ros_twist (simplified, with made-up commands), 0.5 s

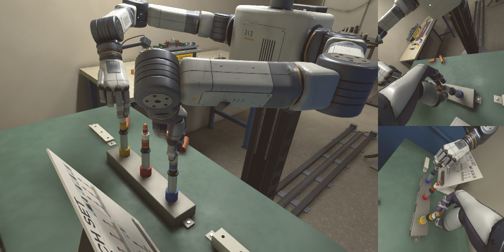R 580 -106 186, 0 0 -100, 36 93 0, 16, tips 15 31 125, 24 62 125, 6 62 126, -10 40 66, -22 39 59. L 578 126 181, 0 -1 -100, 75 66 -1, 23, tips 15 -28 124, 24 -66 125, 6 -66 125, -10 -40 66, -21 -39 60. Base. Camera 879 488 502, -60 -64 -48, -75 66 7

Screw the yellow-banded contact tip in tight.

right_twist: {linear: {x: 0.003, y: 0.000, z: 0.001}, angular: {x: 0.01, y: 0.00, z: 1.82}}
right_gripper: {position: 0.016}
right_thumb: {thumb_x: 0.000, thumb_y: 0.000, thumb_z: 0.000}
right_index: {index_x: 0.000, index_y: 0.000, index_z: 0.000}
right_middle: {middle_x: 0.000, middle_y: 0.000, middle_z: 0.000}
right_ring: {ring_x: 0.000, ring_y: 0.000, ring_z: 0.000}
right_little: {little_x: 0.000, little_y: 0.000, little_z: 0.000}
left_twist: {linear: {x: 0.000, y: 0.000, z: 0.000}, angular: {x: 0.00, y: 0.00, z: 0.00}}
left_gripper: {position: 0.023}
left_thumb: {thumb_x: 0.000, thumb_y: 0.000, thumb_z: 0.000}
left_index: {index_x: 0.000, index_y: 0.000, index_z: 0.000}
left_middle: {middle_x: 0.000, middle_y: 0.000, middle_z: 0.000}
left_ring: {ring_x: 0.000, ring_y: 0.000, ring_z: 0.000}
left_little: {little_x: 0.000, little_y: 0.000, little_z: 0.000}
cmd_vel: {linear: {x: 0.000, y: 0.000}, angular: {z: 0.000}}
